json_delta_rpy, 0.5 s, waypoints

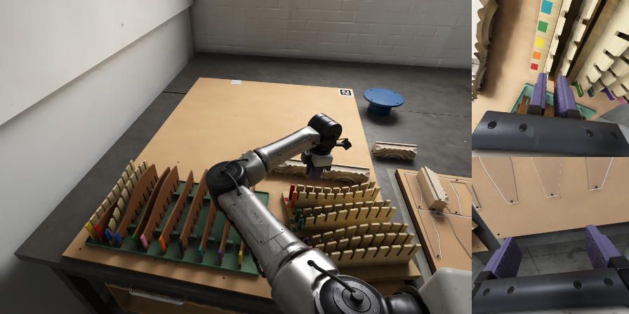R 379 -360 220, 0 0 -100, 0 -100 0, 94. L 553 240 146, 0 0 -100, -94 -34 0, 15. Camera -130 357 756, 75 16 -64, 20 -98 -1

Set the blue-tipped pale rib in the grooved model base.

{"right": {"position": {"x": -0.2, "y": 0.5, "z": -0.2}}, "left": {"position": {"x": -54.3, "y": 176.3, "z": -0.6}, "rotation": {"roll": -0.2, "pitch": 0.4, "yaw": 20.9}}}
